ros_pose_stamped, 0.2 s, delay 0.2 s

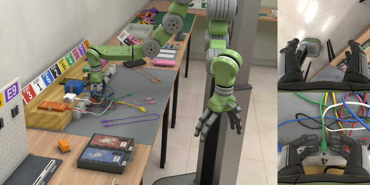R 502 -307 28, -9 4 -100, 48 88 -1, 27, tips 18 -21 131, 18 22 131, -18 24 131, -18 -22 130. L 249 578 255, 0 0 -100, 100 10 0, 126, tips 18 74 147, 18 -74 147, -18 -74 147, -18 74 147. Base. Camera 847 1561 893, -27 -87 -41, -96 28 3
right_pose: {position: {x: 0.5020, y: -0.3071, z: 0.0276}, orientation: {x: -0.249, y: -0.967, z: -0.007, w: 0.049}}
right_gripper: {position: 0.0268}
right_thumb: {thumb_x: 0.0182, thumb_y: -0.0212, thumb_z: 0.1306}
right_index: {index_x: 0.0184, index_y: 0.0216, index_z: 0.1307}
right_middle: {middle_x: -0.0184, middle_y: 0.0241, middle_z: 0.1310}
right_ring: {ring_x: -0.0184, ring_y: -0.0216, ring_z: 0.1305}
left_pose: {position: {x: 0.2494, y: 0.5779, z: 0.2552}, orientation: {x: 0.671, y: 0.742, z: 0.000, w: 0.000}}
left_gripper: {position: 0.1261}
left_thumb: {thumb_x: 0.0184, thumb_y: 0.0740, thumb_z: 0.1466}
left_index: {index_x: 0.0184, index_y: -0.0741, index_z: 0.1465}
left_middle: {middle_x: -0.0184, middle_y: -0.0741, middle_z: 0.1465}
left_ring: {ring_x: -0.0184, ring_y: 0.0741, ring_z: 0.1465}
base: {forward: 0.0000, left: 0.0000, turn_left: 0.000}

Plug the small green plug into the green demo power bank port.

right_pose: {position: {x: 0.4667, y: -0.2906, z: 0.0737}, orientation: {x: -0.275, y: -0.960, z: -0.008, w: 0.049}}
right_gripper: {position: 0.0261}
right_thumb: {thumb_x: 0.0181, thumb_y: -0.0211, thumb_z: 0.1306}
right_index: {index_x: 0.0184, index_y: 0.0210, index_z: 0.1305}
right_middle: {middle_x: -0.0184, middle_y: 0.0221, middle_z: 0.1310}
right_ring: {ring_x: -0.0184, ring_y: -0.0215, ring_z: 0.1303}
left_pose: {position: {x: 0.2497, y: 0.5778, z: 0.2551}, orientation: {x: 0.671, y: 0.742, z: 0.000, w: 0.000}}
base: {forward: 0.0001, left: 0.0000, turn_left: 0.000}
